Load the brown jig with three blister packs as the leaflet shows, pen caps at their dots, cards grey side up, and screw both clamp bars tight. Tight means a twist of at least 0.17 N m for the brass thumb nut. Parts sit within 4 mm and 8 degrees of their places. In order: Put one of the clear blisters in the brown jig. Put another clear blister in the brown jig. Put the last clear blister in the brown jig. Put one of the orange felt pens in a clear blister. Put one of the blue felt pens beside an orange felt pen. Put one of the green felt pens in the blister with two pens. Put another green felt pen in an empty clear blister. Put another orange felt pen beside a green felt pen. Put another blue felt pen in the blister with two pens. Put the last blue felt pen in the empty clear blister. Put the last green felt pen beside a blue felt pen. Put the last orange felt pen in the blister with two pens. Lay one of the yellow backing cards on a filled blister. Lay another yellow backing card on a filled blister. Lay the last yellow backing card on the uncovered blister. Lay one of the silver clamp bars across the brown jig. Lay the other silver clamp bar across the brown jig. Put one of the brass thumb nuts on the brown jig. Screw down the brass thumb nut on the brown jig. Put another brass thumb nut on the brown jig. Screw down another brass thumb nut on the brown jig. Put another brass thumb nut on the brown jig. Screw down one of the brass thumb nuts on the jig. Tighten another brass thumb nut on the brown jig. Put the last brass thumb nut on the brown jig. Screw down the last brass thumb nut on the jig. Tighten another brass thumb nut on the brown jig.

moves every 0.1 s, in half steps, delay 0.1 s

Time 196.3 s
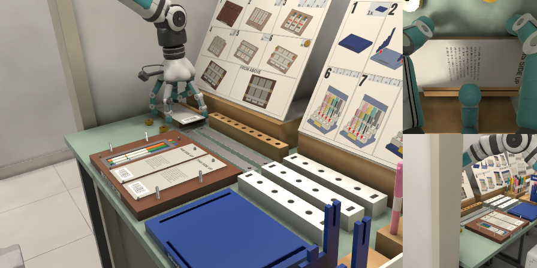C523 R477590513500600501538499592106t500426648i572477648m552571647r512483593l415473647e412476452

Rt500504500
Rt500504499
Rt500504499i498500500
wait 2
Rt500499500i498501500
Rl499499499
Rt500498501
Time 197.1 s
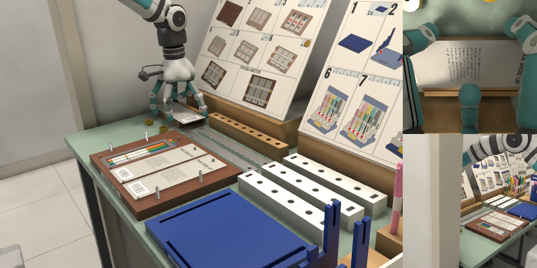C523 R477590513500600501538499592102t500432647i569477648m552571647r512483593l415473647e412476452

Rt500500501i499501500l500499500
Rt500501500i499500500l501500500
hold
Rt500502499i499500500
hold
Rt500500499
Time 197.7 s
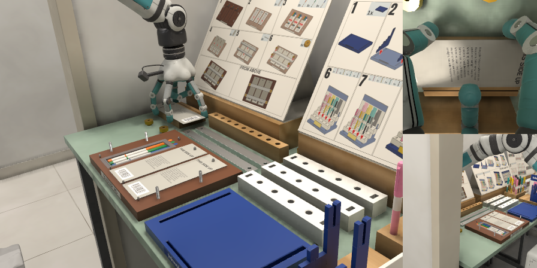C523 R477590513500600501538499592102t500431647i568478648m552571647r512483593l416473646e412476452

Rt500499500i499501500l501500501
R500494498t500498501l502499501
R500488498t500500501
R500482498i499500500l501500500
R500478498t500502500
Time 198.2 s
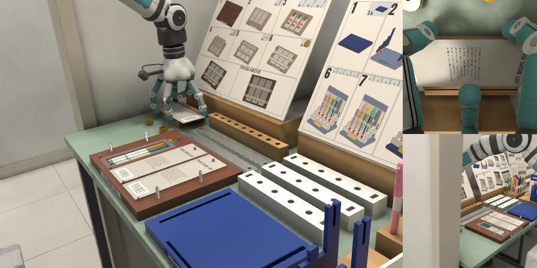C523 R477590513500600500538499592103t500430647i567479648m552571647r512483593l417472647e412476452

Rl499501499
Rt500502499
R499498496t500501499l499500499
Rt500500499i499500499
Rt500498500l500498501
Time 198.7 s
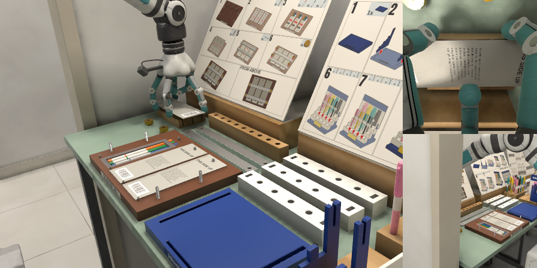C523 R477587513500600501538499592102t500432646i566479648m552571647r512483593l416474646e411475452

Ri499500500l501499501
Rt500500501i498501500
hold
R493480487500502500500
R487458474500504500500t500501500i498501500
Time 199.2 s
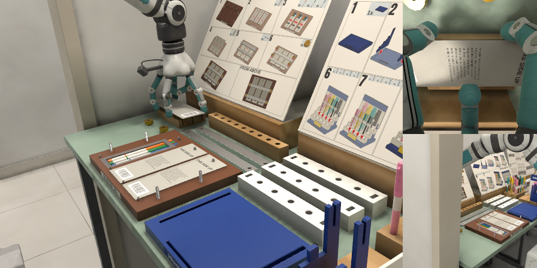C523 R477587513500600501538499592103t500431647i565479647m552571647r512483593l416473647e411475452

R486458460500514500500t500501500
R486478452498526500500m500501500l500500499
R489494449498534502500i498501500l499500499
R489498449498536502500m501500499
R489498449500536500500
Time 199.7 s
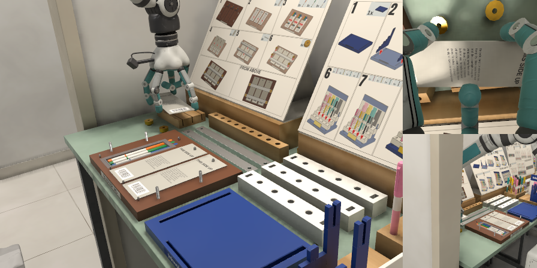C523 R473580503500600500554500584103t500432647i564479647m551572647r512483593l416473646e407467445

R489498449498534500500i498501500m501499500
R489498449498534500500l501500501
R489498449498536500500m500498501
R489498449500536500500i498502500
R489498449500534500500m500498501l502499501
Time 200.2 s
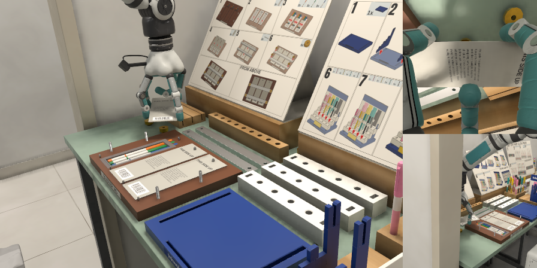C523 R471581491500600499576501565102t500432647i563479647m552572647r512483593l415473646e404462438

R489498449498534498500
R490498451498536498500l503499501
R490496451500536500500m501498500l501499500
R490498451500536500500i498501500m502499500l499498499
R490498451500534498500
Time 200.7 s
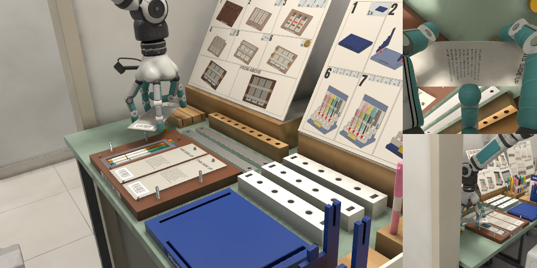C523 R468580477500600499594501533102t500432647i563480647m551571647r512483593l417473647e400457432

R490498451500534498500
R490498451500536498500
R490498451500536500500
R490498453500534498500
R490498453500534498500
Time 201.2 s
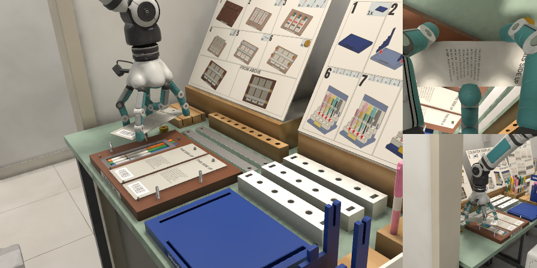C523 R465580465500600499600500500102t500432647i563479647m552571647r512483593l415472646e396453426

R488498453500536498500
R490498453502536498500
R491504455502532498500
R491512457500528500500
R494520469500518500500
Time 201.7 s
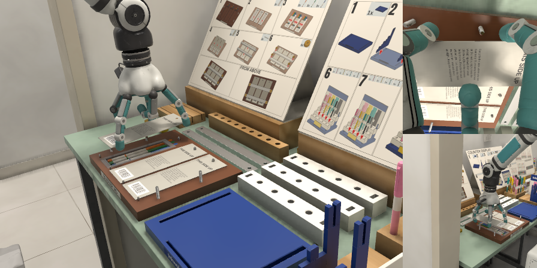C523 R463581453502600499595498468102t500432647i563479647m552571647r512483593l415472646e392451420

R497524484
R497520495
hold
hold
hold
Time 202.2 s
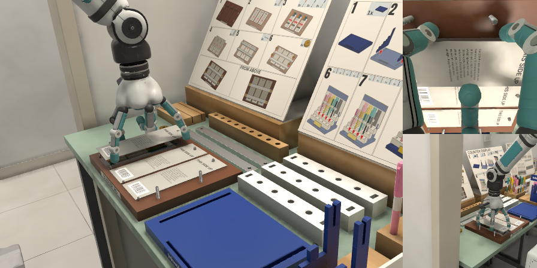C523 R462586449502600499592498461102t500432647i563479647m552571647r512483593l415472646e394451420

R500504498
R500510498500498500500
R500510498
R500508498
R500506498
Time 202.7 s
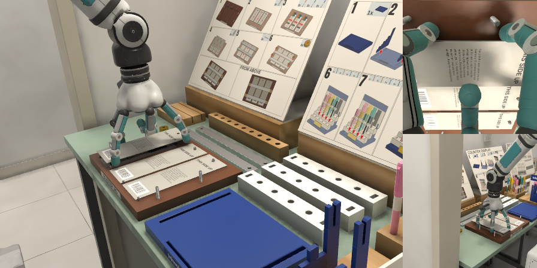C523 R462588448502600499592498462102t500432647i563479647m552571647r512483593l415472646e395452420

hold
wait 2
Rt500493499i506498499m500502499l502502501
Rt500491499l503503502
hold
Rt500497500i503499500m500500499l501501500
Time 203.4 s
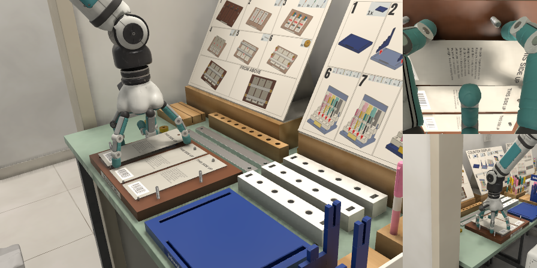C523 R462588448502600499592498462106t500426646i567478646m552572647r512483593l416473647e396452421

Rt500499500m500499500l499499499
Rt500499501
Ri501500501
Rt500499501
Rt500497500i502500500
Ri503499500
Rt500497500
hold
R500496498t500502500
R500484498
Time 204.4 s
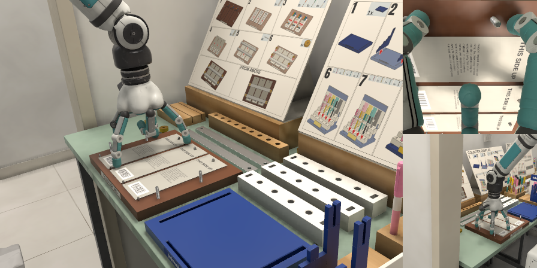C523 R462588448502600499592498462111t500418647i573476647m552572646r512483593l416473647e396452421

R502468500t500502500
R504442501
R507428503
R502450502
R500482500
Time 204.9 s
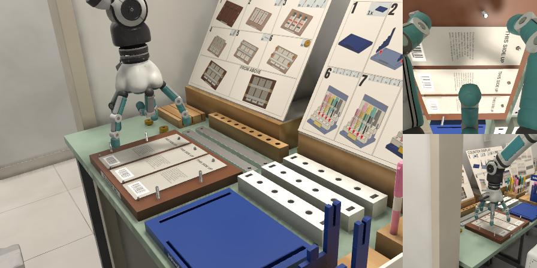C523 R463576449502600499592497462110t500421647i573476647m552572646r512483593l416473647e390450418

hold
hold
Rt500512500i491503500m499498500r499501508l502500500
Rt500531501i484505502r497504513
Rt500529501i484505501r497504513
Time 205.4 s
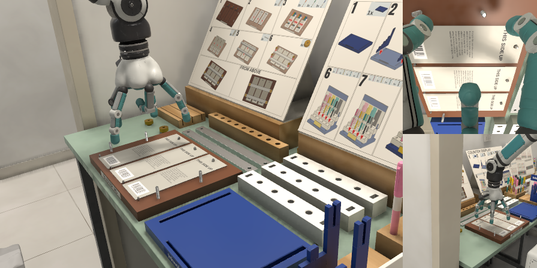C523 R463575449502600499592498462104t500428647i569478647m551571646r512483597l418473647e389449418

Rt500523501i485505501r496505513
Rt500520499i486505500r496506512
Rt500519498i487504500r495507512
Rt500515498i488504500r495507512
Ri489503500r494508511
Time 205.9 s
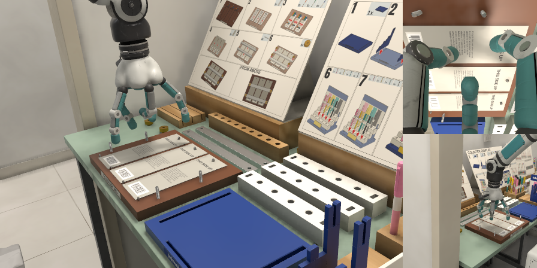C523 R463575449502600499592498462070t500467647i547485648m551570646r506492616l418473647e389449418

Rt500503500i489503500r494508511
Ri489503499r494509510
Ri489504499r493510510
Ri491503498r493510509
Rt500510500i492503499r503495500
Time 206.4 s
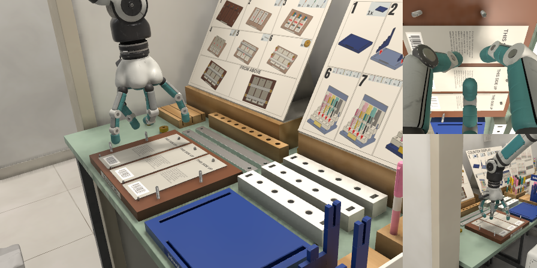C523 R463575449502600499592498462064t500472647i531490647m551570646r497504632l418473647e389449418

Rt500512500i493502501r492511508
Rt500520492i486505493r492511508
Rt500523488i486505493r492511508
Rt500522487i486505493r491512507
Rt500518489i487504491r491513506
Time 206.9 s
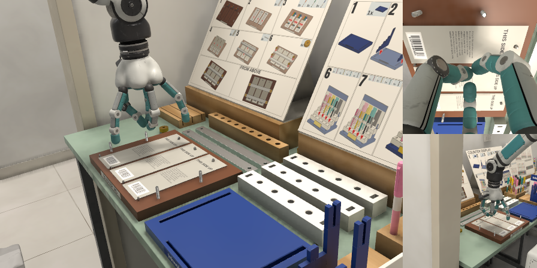C523 R463575449502600499592498462057t500497638i515495641m551570646r489516643l418473647e389449418

Rt500516488i487504491r491513505
Rt500515488i487503491r492512503
Ri488503490r492511502
Rt500505492i489503489r493510501
Rt500502496i489503489r493510500
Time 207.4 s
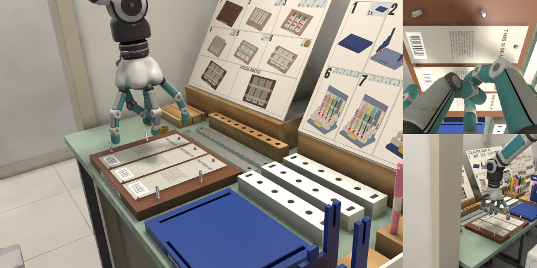C523 R463575449502600499592498462082t500520621i501500633m551570646r476533649l418473647e389449418

Rt500500497i489502489r493509500
Rt500500498i489502489r493509499
R502498500500496500500i489501489r493509499
R517492503500474500500i489501489r493509498
R532488506502450498500i489501489r493509498
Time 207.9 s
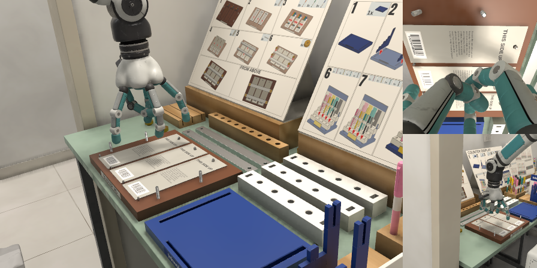C523 R464575449502600499594498465095t500522614i499503630m551570646r466547648l418473647e389449418

R541488502502438498500t500499502i489501489
R544492495500436498500t500499503i489501488
R547498490498436500500
R546502486498436500500t500498504i489500488
R546502484500436500500
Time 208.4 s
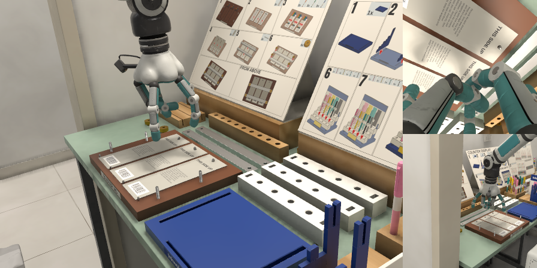C523 R475574449503600500598497522102t500523613i497504628m551570646r460554646l418473647e395452419

R543502483500436498500t500498502i489500488
R543504483498436498500i489500488
R541508483498436500500
R538518486498436502500t500498502
R532528487498438502500
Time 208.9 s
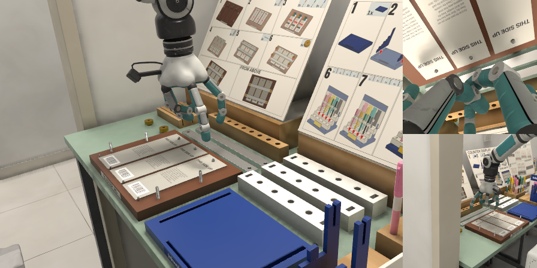C523 R487576445502600501568498573102t500523612i497504629m551570646r460554646l418473647e404456419

R521538492499448504500t500498503
R511544496499462504500
R504540497498478502500t500498504i489500488
R502530498t500498504
R498516498t500498504
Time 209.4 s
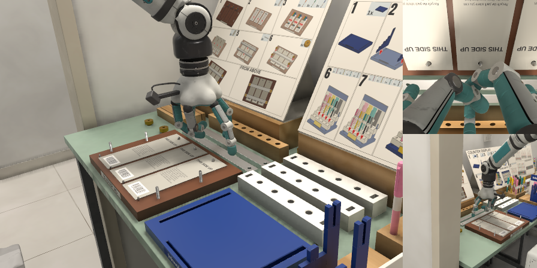C523 R491586444498600499538501592101t500523613i497504628m551570646r460554646l418473647e414462421

R498504498
Rt500498502i489501488
Ri489501488
Rt500505490i491500495
Rt500505490i489500488
Rt500504490i489500488
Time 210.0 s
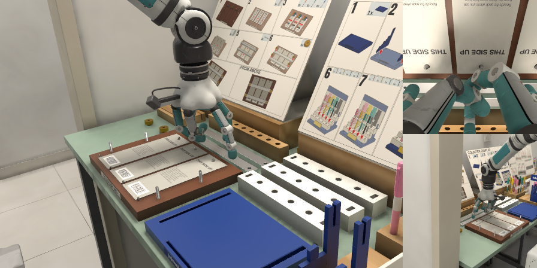C523 R491587444499600499538501592103t500526607i494504627m551570646r460554646l418473647e414463421

Rt500501496i491502488
Ri493502488
hold
Ri495501491
hold
hold
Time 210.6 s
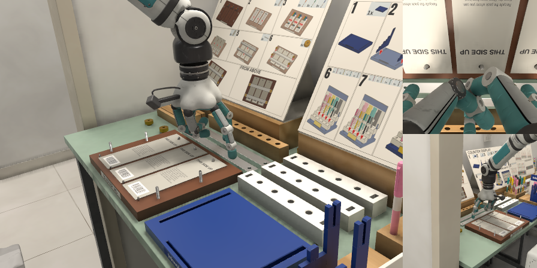C523 R491587444499600499538501592106t500529598i486505615m551570646r460554646l418473647e414463421

hold
R500498500494500509500
R500500502488500519500
R503502504485500526500
R505502503485500526500
R504504499489500517500
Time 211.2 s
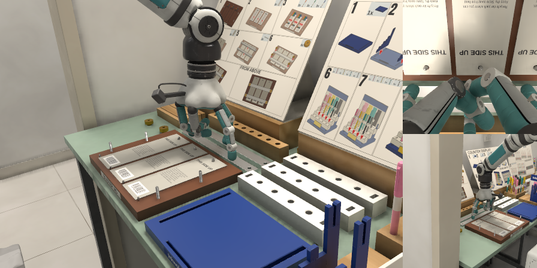C523 R491588444487599492538512592106t500529597i485505614m551570646r460554646l418473647e420468424

R502506500
R500504500
R502502502
R502502502r499503500
R502502502r499505501
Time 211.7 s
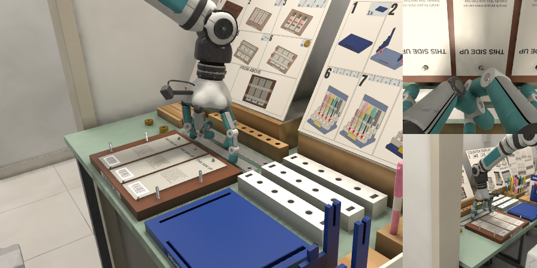C523 R492589444480597488536519591104t500529598i484505613m551570646r461553646l418473647e424472426

Rr498507501
R500502498502500498500r497507500
R495506495508500488500r497504499
R491510494514500479500r497500498
R491514494517500474500r498496498
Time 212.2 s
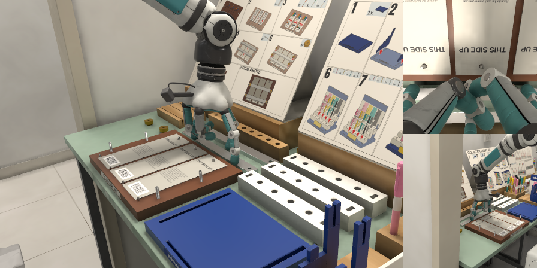C523 R493590444483598490537516591108t500529597i484505614m551570646r459559647l418473647e423471425

R493516493515500474500r501496499
R495512497511500483500r502497501
R498506498505500493500r502499501
hold
R498502498
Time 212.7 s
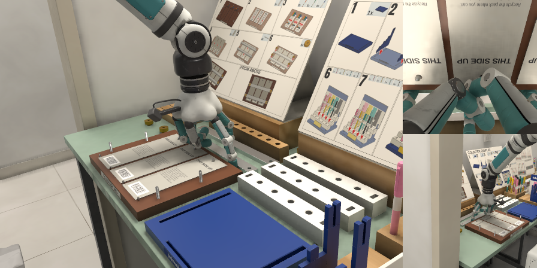C523 R492594444500600500539499592106t500529597i484505614m551569646r459555646l419473647e417465422

Rm499500500
hold
Rr501500501
Rr502500501
Rr507492500
Rr511487500
hold
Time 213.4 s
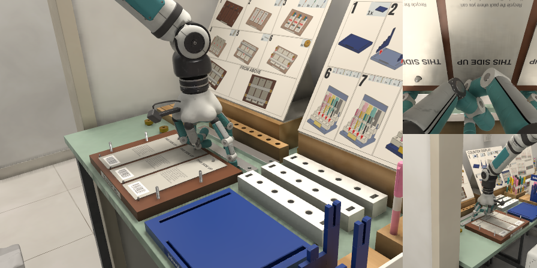C523 R492594444501600501539499592105t500529597i484505614m550569647r461554647l419473647e417465422

Rm500501500l499501500
Rm499503501l498503500
Rm499504500l497504499
Rm498505500l496506499
Rm497506499l495507498
Rm496506498l494507498
hold
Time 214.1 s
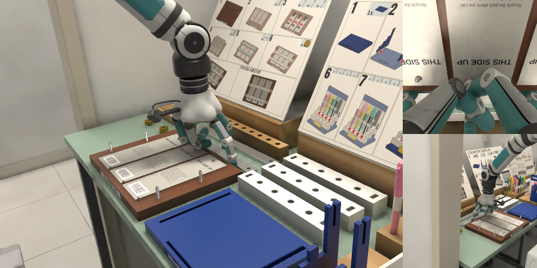C523 R491594444501600501539499592102t500529597i484505614m551569648r464551647l419474647e417465422

hold
R500494500
R500482500
R500446498
R493414495
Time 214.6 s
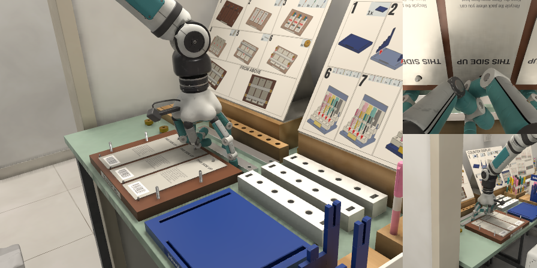C523 R491593444500600500539500592103t500529598i484505613m550570647r463552647l417476646e416464422

R467424478
R437456460
R418480448
R413492444
R411498445
